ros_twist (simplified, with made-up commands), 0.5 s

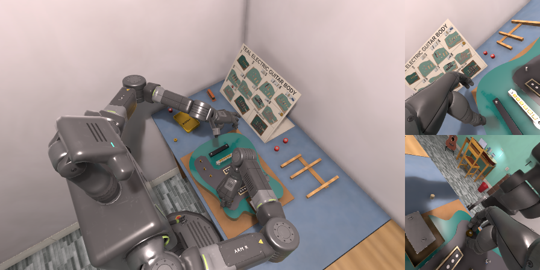R 317 -54 889, 0 0 -100, -93 -37 0, 21, tips 15 29 124, 23 65 125, 6 65 125, -10 41 63, -21 39 58. L 464 201 957, 0 0 -100, -100 9 0, 79, tips 16 2 125, 21 -92 126, 4 -92 126, -16 -136 106, -28 -60 108. Base. Camera 126 -319 1890, 21 50 -84, 86 -51 -9

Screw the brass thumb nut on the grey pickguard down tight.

right_twist: {linear: {x: 0.000, y: 0.000, z: -0.001}, angular: {x: 0.00, y: 0.00, z: -0.13}}
right_gripper: {position: 0.009}
right_thumb: {thumb_x: 0.000, thumb_y: -0.002, thumb_z: -0.001}
right_index: {index_x: 0.000, index_y: -0.005, index_z: -0.001}
right_middle: {middle_x: 0.000, middle_y: -0.014, middle_z: 0.000}
right_ring: {ring_x: 0.000, ring_y: 0.000, ring_z: 0.000}
right_little: {little_x: 0.000, little_y: 0.000, little_z: 0.000}
left_twist: {linear: {x: 0.000, y: 0.000, z: 0.000}, angular: {x: 0.00, y: 0.00, z: 0.00}}
left_gripper: {position: 0.079}
left_thumb: {thumb_x: 0.000, thumb_y: 0.000, thumb_z: 0.000}
left_index: {index_x: 0.000, index_y: 0.000, index_z: 0.000}
left_middle: {middle_x: 0.000, middle_y: 0.000, middle_z: 0.000}
left_ring: {ring_x: 0.000, ring_y: 0.000, ring_z: 0.000}
left_little: {little_x: 0.000, little_y: 0.000, little_z: 0.000}
cmd_vel: {linear: {x: 0.000, y: 0.000}, angular: {z: 0.000}}
